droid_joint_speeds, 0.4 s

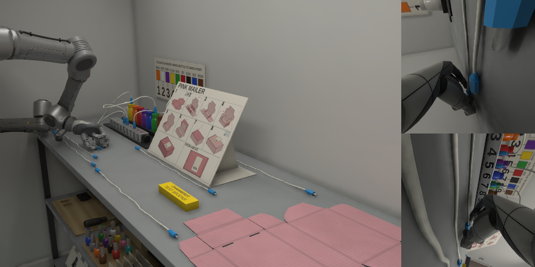R joints 89 -2 -119 80 -123 104 -95, 509 -56 856, 7 -86 -50, 100 8 1, 10, tips 17 32 122, 18 70 123, 7 46 80, -11 44 71. L joints -3 31 -27 108 -41 -82 17, 485 464 856, -3 86 -50, -100 -4 -1, 10, tips 17 -32 122, 18 -69 123, 7 -47 80, -11 -43 71. Torso joints 791. Base. Camera -3 -1570 1361, 53 80 -28, 83 -55 -1

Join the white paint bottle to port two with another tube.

[0.00, 0.00, 0.00, -0.02, 0.00, -0.01, -0.02, 1.00, 0.004, 0.027, -0.008, 0.007, -0.028, -0.010, 0.000, -0.001, -0.009, 0.000, 0.000, -0.008, 0.01, 0.00, 0.00, -0.01, 0.01, 0.00, -0.01, 0.91, 0.000, 0.000, 0.000, 0.000, 0.000, 0.000, 0.000, 0.000, 0.000, 0.000, 0.000, 0.000, -0.002, 0.000, 0.000, 0.000]
